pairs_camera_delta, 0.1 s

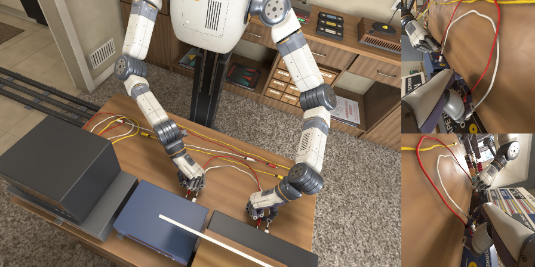R -36 199 784, -14 94 32, 92 24 -30, 2, tips 18 34 107, 18 57 108, 7 45 63, -10 43 56, -22 42 51. L 191 290 749, -8 95 30, 92 19 -36, 2, tips 18 -34 107, 19 -56 108, 6 -45 62, -10 -43 56, -22 -42 51. Camera 1572, 10 -60 -79

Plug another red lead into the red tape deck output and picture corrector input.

R: position x=-2 y=+3 z=-3 rotation rx=-0.1 ry=+0.1 rz=+0.0 grip=-2 thumb thumb_x=+0 thumb_y=+7 thumb_z=-4 index index_x=+1 index_y=-6 index_z=-4 middle middle_x=+0 middle_y=-1 middle_z=+0 ring ring_x=+0 ring_y=+0 ring_z=+0 little little_x=+1 little_y=-1 little_z=+1 | L: position x=-2 y=+3 z=-3 grip=-2 thumb thumb_x=+1 thumb_y=-8 thumb_z=-4 index index_x=+1 index_y=+7 index_z=-4 middle middle_x=+0 middle_y=+0 middle_z=+0 ring ring_x=+0 ring_y=+0 ring_z=+0 little little_x=+0 little_y=+0 little_z=+0
